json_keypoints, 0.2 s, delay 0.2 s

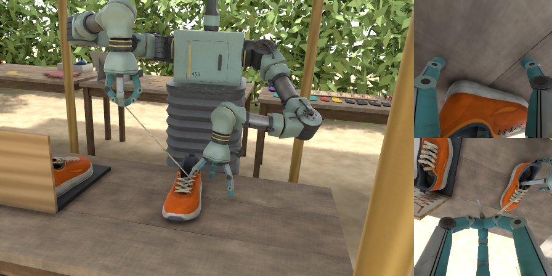R 555 -177 309, 0 0 -100, 26 96 0, 0, tips 0 -6 134, 7 4 134, -6 4 134. L 419 69 26, 10 -15 -98, 47 88 -8, 142, tips 0 82 146, 71 -41 146, -71 -41 147. Base. Camera 1448 172 535, -94 -11 -32, -13 99 5
{"right": {"points": [555.8, -177.2, 429.0, 552.8, -186.3, 309.0, 558.1, -167.1, 309.0], "thumb": [0.0, -6.0, 133.8], "index": [6.6, 3.8, 134.5], "middle": [-6.3, 3.8, 134.2]}, "left": {"points": [407.4, 86.8, 143.8, 457.7, 140.2, 19.0, 380.9, -1.9, 32.5], "thumb": [0.0, 81.9, 146.2], "index": [71.3, -41.4, 146.3], "middle": [-71.1, -40.9, 146.7]}, "base": [0.0, 0.0, 0.000]}

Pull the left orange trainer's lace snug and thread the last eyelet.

{"right": {"points": [557.2, -182.9, 436.5, 554.2, -192.1, 316.5, 559.5, -172.8, 316.5], "thumb": [0.0, 2.8, 126.9], "index": [-6.3, -3.2, 124.5], "middle": [5.4, -3.1, 124.4]}, "left": {"points": [408.6, 85.8, 140.8, 457.2, 141.1, 16.1, 381.0, -1.5, 28.6], "thumb": [0.0, 81.8, 146.3], "index": [71.2, -41.5, 146.3], "middle": [-68.1, -38.1, 148.4]}}
